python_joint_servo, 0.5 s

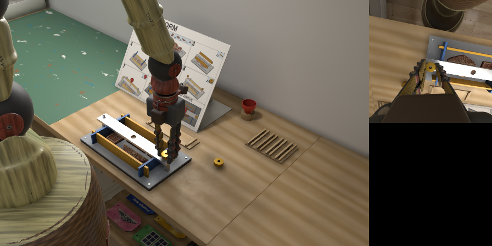R joints -33 4 44 112 0 20 159, 359 215 81, 0 0 -100, -81 58 0, 27. Torso joints 258. Base. Camera 319 -649 834, 8 79 -60, 100 -10 1
arm.servo_j([-0.578, 0.066, 0.761, 1.960, -0.001, 0.354, 2.770])
arm.gripper.move(0.027)
torso.move(0.258)
base.move(0.000, 0.000, 0.000)

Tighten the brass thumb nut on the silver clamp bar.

arm.servo_j([-0.578, 0.067, 0.760, 1.959, 0.000, 0.358, 2.897])
arm.gripper.move(0.037)
